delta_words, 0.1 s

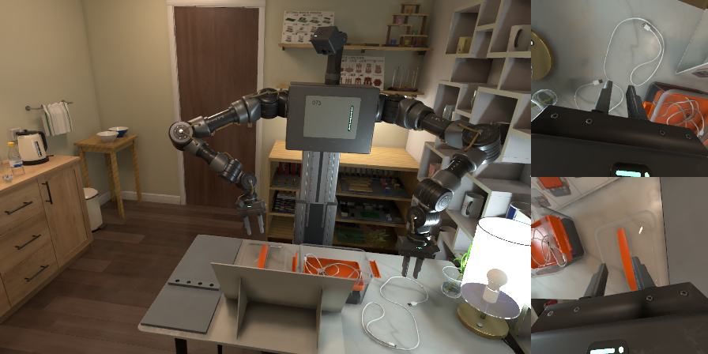R -19 665 1123, 22 93 -28, -95 27 14, 44. L 507 660 866, -5 99 -11, -99 -3 14, 26. Base. Camera 838, 1 36 93, 100 -3 0

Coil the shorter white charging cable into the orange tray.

R right 0 L right 20 down 49 near 17 tipaway 3 tipright 1 B500500500
